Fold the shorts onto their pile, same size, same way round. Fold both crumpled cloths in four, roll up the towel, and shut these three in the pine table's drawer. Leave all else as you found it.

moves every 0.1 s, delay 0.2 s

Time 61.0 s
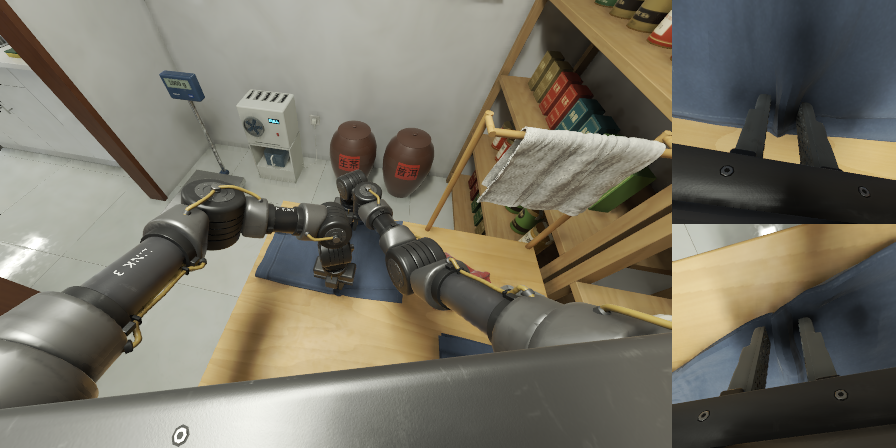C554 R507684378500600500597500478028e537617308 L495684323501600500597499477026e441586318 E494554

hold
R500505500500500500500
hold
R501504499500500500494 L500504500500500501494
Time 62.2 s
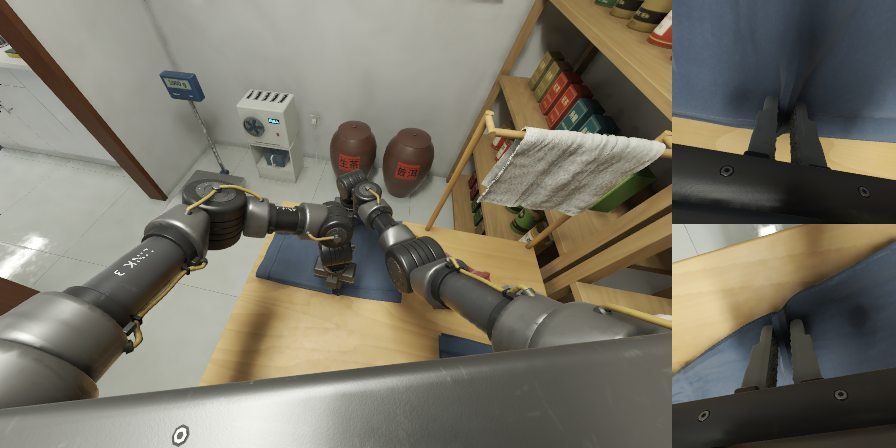C554 R507684378500600500597500477013e536616308 L495683323500600499597500477013e441586318 E494554

hold
R501505499
L499503500
R501505499500500500494 L499503500500500500494
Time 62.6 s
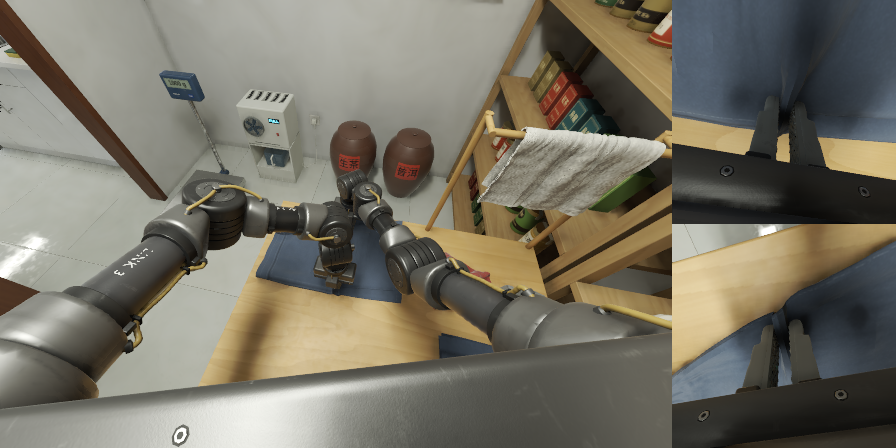C554 R507684378500600500597500477012e537616307 L495683323500600500597500477011e441586317 E494554

L499504500
L500504500500500500495
L499504500500500500495
L499504500500500500495
hold
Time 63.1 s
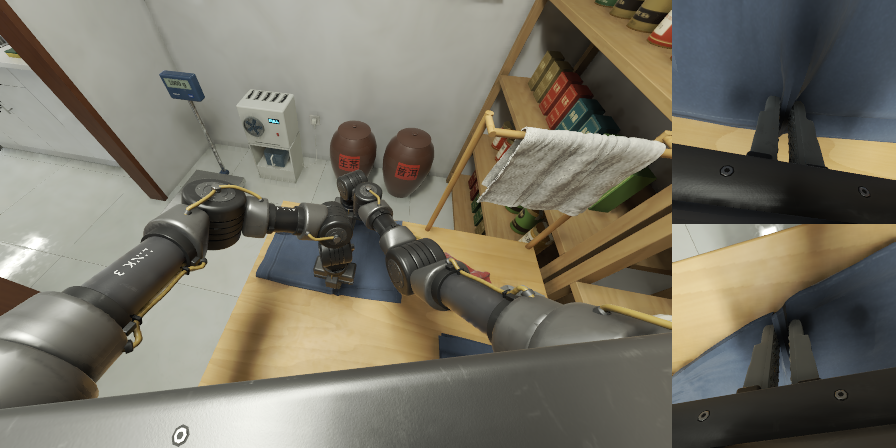C554 R507684378500600501597500477011e537617307 L495683323500600500597500477010e441586318 E494554

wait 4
R500502499 L500502500
R501499499 L500499500
R501495500 L499494500
R501489500 L499489500
R500483500 L500483500
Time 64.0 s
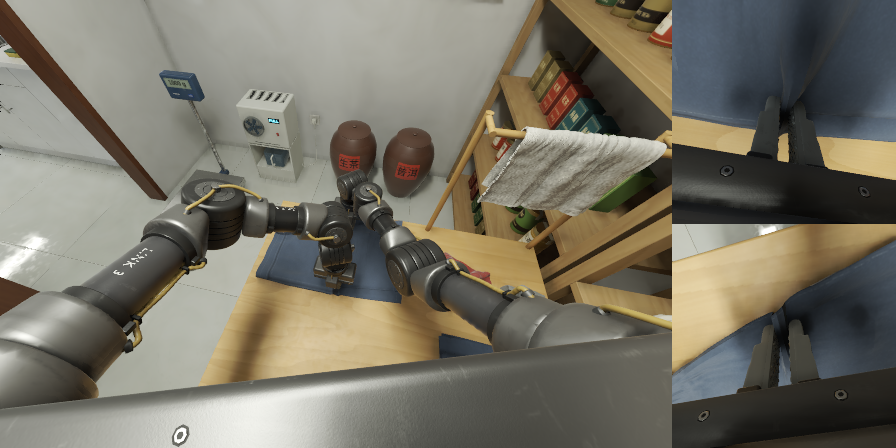C555 R507683377500600500597500477011e537617306 L495683323500600500597500477010e441586317 E494554

R499479500 L500480500
R500478500 L500479500
R500478500 L500479500
R500481500 L500481500
